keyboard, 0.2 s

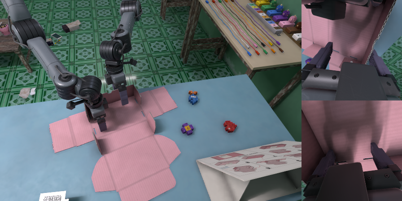R -181 733 448, 0 100 0, 45 0 -90, 93. L -93 669 532, 14 95 -27, -43 30 85, 94. Base. Camera 748, 5 79 61, 100 -6 0

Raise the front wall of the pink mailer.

L> d2 f30 s1 i6 j3
